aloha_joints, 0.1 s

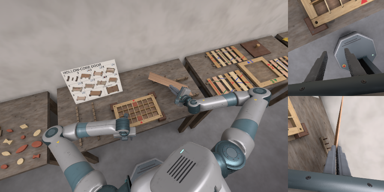R joints 80 67 -109 140 -4 -68 37, 603 -293 1057, 91 8 -40, 39 -48 79, 4. L joints 71 34 -89 140 73 -96 89, 373 121 949, 0 0 -100, -26 -97 0, 49. Torso joints 787. Base. Camera 110 108 1904, 49 -19 -85, -33 -94 2
[1.245, 0.599, -1.546, 2.444, 1.270, -1.676, 1.562, 0.39, 1.405, 1.166, -1.901, 2.446, -0.074, -1.190, 0.648, 0.03, 0.787, 0.000, 0.000, 0.000]

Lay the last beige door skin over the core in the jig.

[1.245, 0.600, -1.546, 2.445, 1.270, -1.676, 1.562, 0.39, 1.230, 1.040, -1.985, 2.453, -0.471, -1.260, 0.611, 0.00, 0.787, 0.000, 0.000, 0.000]
